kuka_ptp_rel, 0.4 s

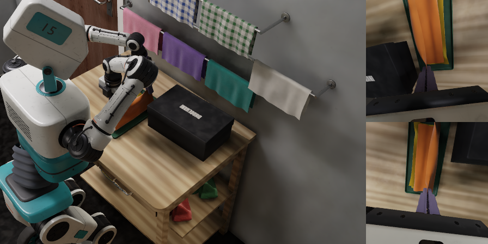R joints 132 2 -120 108 129 -56 75, 340 22 93, 0 1 -100, 12 -99 -1, 3. L joints 92 24 -87 83 89 -81 -115, 552 54 90, 16 -19 -97, -9 97 -20, 3. Torso joints 278. Base. Camera -470 -1209 1480, 50 51 -70, 75 -65 7

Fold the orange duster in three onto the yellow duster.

R: PTP_REL {A1 -1.24, A2 -5.69, A3 -0.02, A4 -3.62, A5 -0.15, A6 -1.35, A7 1.98}
R: GRIP(5.2)
L: PTP_REL {A1 -5.31, A2 8.90, A3 3.37, A4 5.59, A5 1.39, A6 7.69, A7 -5.08}
L: GRIP(0.0)
